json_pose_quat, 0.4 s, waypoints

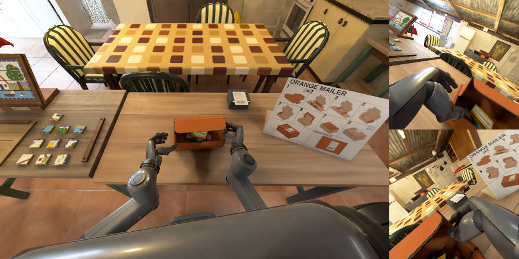R 500 -204 126, 80 48 -37, 52 -86 1, 5, tips 18 36 124, 25 59 127, 6 56 125, -13 52 120. L 446 51 145, 54 -70 -47, -79 -61 -2, 47, tips 17 -15 124, 26 -79 125, 6 -79 125, -15 -79 121. Base. Head -8 54. Camera 121 -11 669, 58 -8 -81, -14 -99 0
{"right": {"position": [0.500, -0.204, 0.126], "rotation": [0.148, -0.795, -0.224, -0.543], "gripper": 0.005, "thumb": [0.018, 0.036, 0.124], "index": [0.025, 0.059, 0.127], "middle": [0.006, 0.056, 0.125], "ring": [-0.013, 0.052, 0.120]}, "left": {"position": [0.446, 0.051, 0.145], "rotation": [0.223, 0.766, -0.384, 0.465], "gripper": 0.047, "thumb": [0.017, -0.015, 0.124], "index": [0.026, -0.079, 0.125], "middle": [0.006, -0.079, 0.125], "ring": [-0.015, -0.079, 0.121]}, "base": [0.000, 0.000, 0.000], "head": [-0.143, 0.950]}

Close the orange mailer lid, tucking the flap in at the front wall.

{"right": {"position": [0.500, -0.203, 0.124], "rotation": [0.151, -0.796, -0.226, -0.541], "gripper": 0.000, "thumb": [0.019, 0.044, 0.121], "index": [0.024, 0.049, 0.124], "middle": [0.006, 0.054, 0.124], "ring": [-0.013, 0.051, 0.120]}, "left": {"position": [0.459, 0.066, 0.192], "rotation": [0.181, 0.757, -0.493, 0.389], "gripper": 0.054, "thumb": [0.016, -0.012, 0.123], "index": [0.027, -0.082, 0.125], "middle": [0.006, -0.082, 0.125], "ring": [-0.016, -0.082, 0.121]}}
